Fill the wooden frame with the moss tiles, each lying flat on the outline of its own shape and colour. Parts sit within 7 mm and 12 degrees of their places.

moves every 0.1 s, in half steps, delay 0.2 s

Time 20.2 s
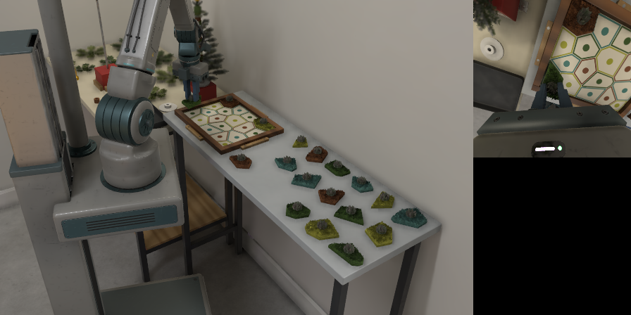C533 R461693630500600500586500449021e454570570

hold
hold
R500516500
R498532498500502502500
R498538498
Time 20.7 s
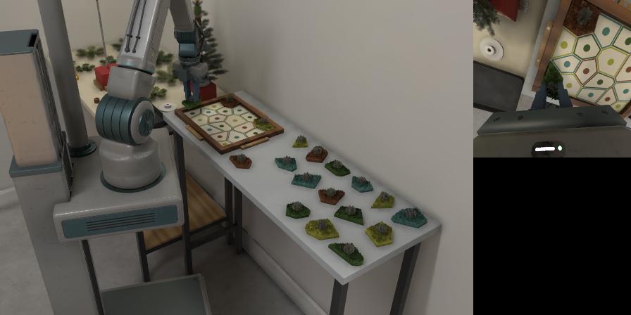C533 R461693630500600500586500449021e454570570

R500532500
R500524500
R498520500
hold
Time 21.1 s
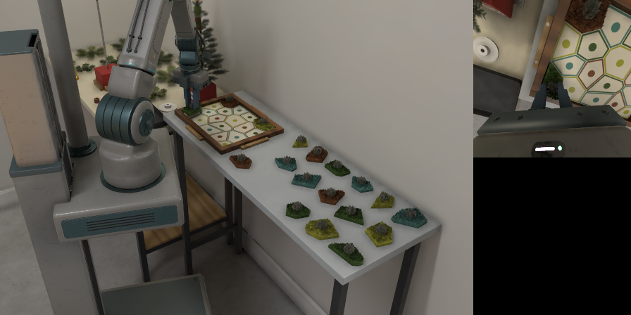C533 R461700630499600500585501448021e455573573

R498504500
hold
R500500500
hold
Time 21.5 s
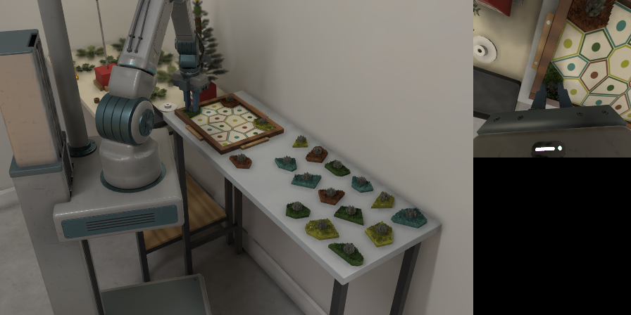C533 R460702630499600500585501448021e455575575

R500498498500500500510
R500498500500500500509
R500490500
R500478500
R510464495
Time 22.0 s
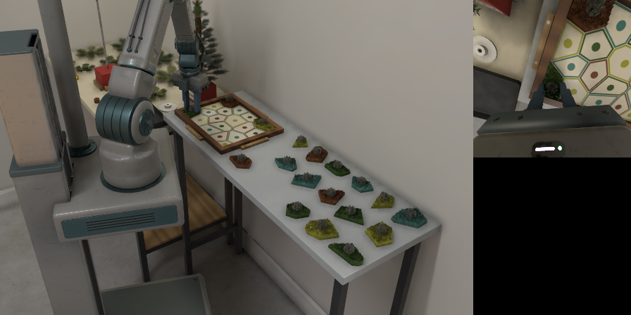C533 R460702630499600500585500448030e455575575

R525456486
R554462471500500500510
R586478452
R609492442
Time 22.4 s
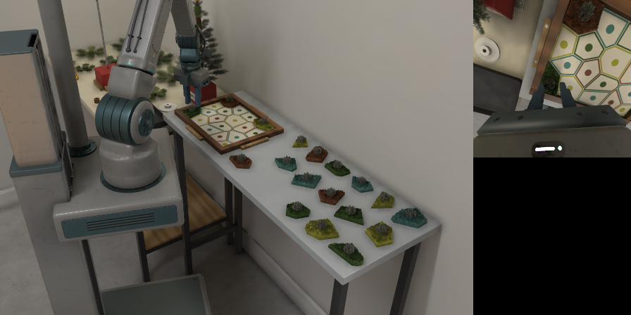C533 R462696630499600500585500448030e455571571

R621498437
R623498435
R625500433
R625500433
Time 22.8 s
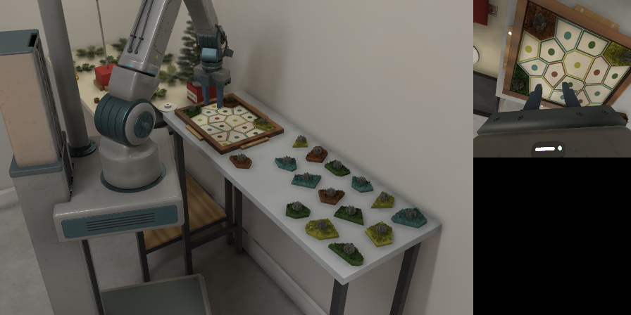C533 R482693619499600500585501448040e464568562

R625500435
R625500435
R623500433
R623500433
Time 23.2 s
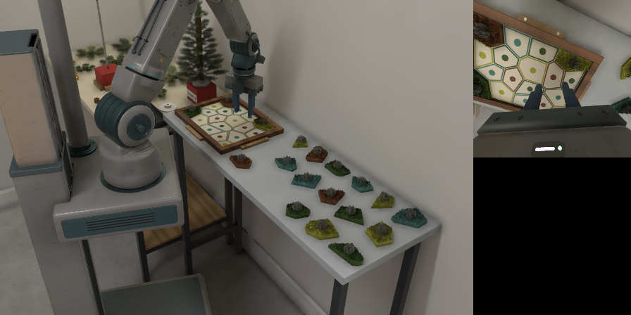C533 R507693605499600500585501448040e475569554

R621500435500500498500
R611502442
R594504449
R569508464
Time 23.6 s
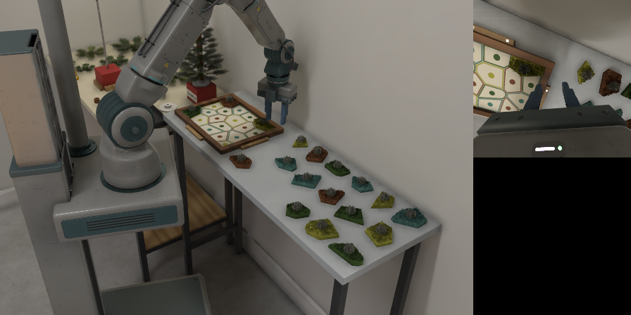C533 R531693591499600500585501448040e487573546

R542514478
R519514490
hold
hold
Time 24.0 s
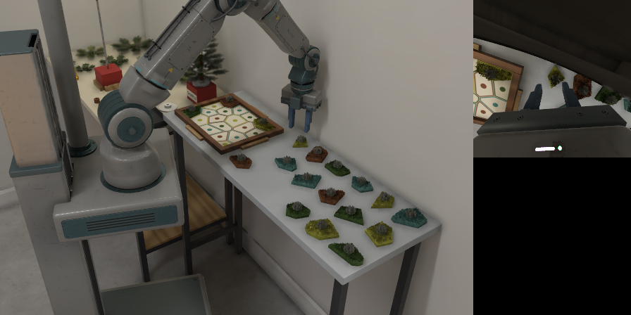C533 R546695583500600500585500448040e494577542

R500500500
hold
R500504500
R502520500
